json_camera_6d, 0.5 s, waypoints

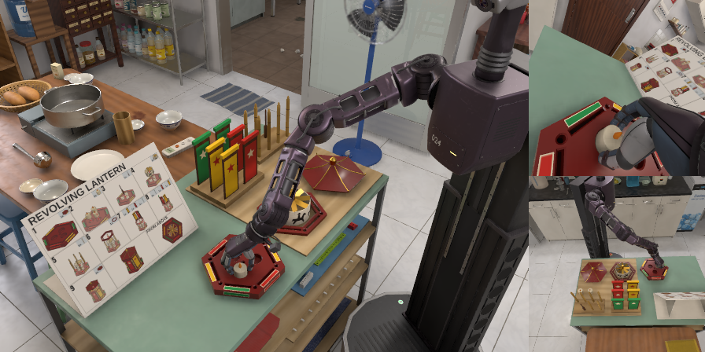R -70 254 1303, 0 81 59, -99 8 -11, 38, tips 13 10 105, 20 60 106, 5 60 105, -9 35 47, -18 35 43. Base. Camera 1049, 0 -78 -62
{"arm": {"position": [-0.070, 0.254, 1.303], "rotation": [0.136, 0.586, -0.799, -0.991, 0.080, -0.111], "gripper": 0.038, "thumb": [0.013, 0.010, 0.105], "index": [0.020, 0.060, 0.106], "middle": [0.005, 0.060, 0.105], "ring": [-0.009, 0.035, 0.047], "little": [-0.018, 0.035, 0.043]}, "base": [0.000, 0.000, 0.000]}

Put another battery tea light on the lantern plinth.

{"arm": {"position": [-0.066, 0.216, 1.300], "rotation": [0.136, 0.586, -0.799, -0.991, 0.079, -0.111], "gripper": 0.067, "thumb": [0.013, -0.001, 0.105], "index": [0.020, 0.080, 0.105], "middle": [0.005, 0.079, 0.105], "ring": [-0.009, 0.034, 0.052], "little": [-0.018, 0.033, 0.048]}, "base": [0.000, 0.000, 0.000]}
